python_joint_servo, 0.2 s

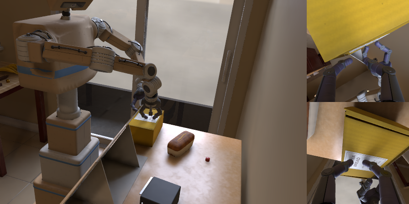R joints 91 -3 -116 51 -48 32 -38, 465 2 974, -8 42 -91, -97 -24 -3, 22, tips 0 -19 146, 0 19 147. L joints 51 45 -91 99 -3 13 -65, 395 49 986, 26 -92 -29, 90 12 42, 26, tips 0 22 146, 0 -21 147. Torso joints 607. Base. Camera 759 -1179 1628, -21 88 -42, 96 27 8
right.servo_j([1.583, -0.054, -2.023, 0.894, -0.840, 0.560, -0.665])
right.gripper.move(0.022)
right.move_thumb(0.000, -0.019, 0.146)
right.move_index(0.000, 0.019, 0.147)
left.servo_j([0.891, 0.781, -1.591, 1.725, -0.044, 0.228, -1.135])
left.gripper.move(0.026)
left.move_thumb(0.000, 0.022, 0.146)
left.move_index(0.000, -0.021, 0.147)
torso.move(0.607)
base.move(0.000, 0.000, 0.000)

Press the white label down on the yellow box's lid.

right.servo_j([1.576, -0.059, -2.027, 0.885, -0.839, 0.560, -0.665])
right.gripper.move(0.023)
right.move_thumb(0.000, -0.021, 0.148)
right.move_index(0.000, 0.018, 0.147)
left.servo_j([0.889, 0.785, -1.590, 1.734, -0.043, 0.224, -1.136])
